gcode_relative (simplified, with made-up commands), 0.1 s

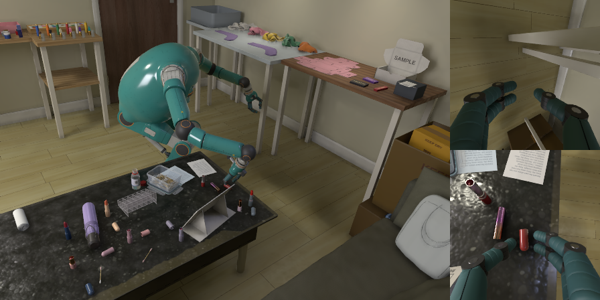R 464 -495 461, -32 30 -90, 60 80 5, 28, tips 0 -23 145, 12 22 147, -12 22 147. L 560 414 457, 47 19 -87, 67 56 48, 27, tips 0 23 145, 12 -21 146, -12 -21 146. Base. Camera 549 -1840 1438, -8 85 -51, 99 13 6

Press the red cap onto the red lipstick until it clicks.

T1 G91 G1 X0.5 Y-1.0 Z-8.0 A0.0 B0.0 C0.0 S28.6
T2 G91 G1 X0.0 Y0.0 Z0.0 A0.0 B0.0 C0.0 S27.9
